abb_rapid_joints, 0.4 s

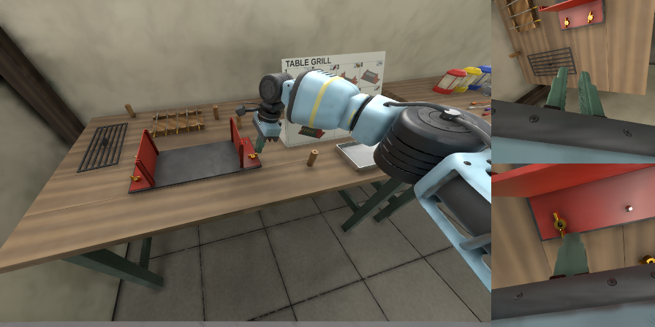R joints 123 8 -95 51 103 -82 117, 645 -44 43, -4 18 -98, 96 26 1, 0. L joints 155 76 -79 117 -81 104 -58, 437 389 315, 46 1 -89, -87 17 -45, 16. Torso joints 343. Base. Head 0 47. Camera 216 0 424, 69 0 -73, 0 -100 0
T_ROB_R: MoveAbsJ [122.9,8.1,-95.0,51.5,103.1,-82.0,117.0], vmax, fine, tool0;
T_ROB_R: g_MoveTo 0.0;
T_ROB_L: MoveAbsJ [154.6,75.7,-79.1,117.0,-81.5,104.0,-57.6], vmax, fine, tool0;
T_ROB_L: g_MoveTo 16.2;
Set_torso [343.4];
Set_base [0.0,0.0,0.0];
Set_head [0.0,46.6];

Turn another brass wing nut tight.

T_ROB_R: MoveAbsJ [123.2,13.3,-94.9,65.9,101.5,-80.3,126.1], vmax, fine, tool0;
T_ROB_L: MoveAbsJ [154.5,75.8,-79.1,117.0,-81.5,104.0,-57.7], vmax, fine, tool0;
Set_base [0.0,0.2,0.0];
Set_head [-0.1,46.5];
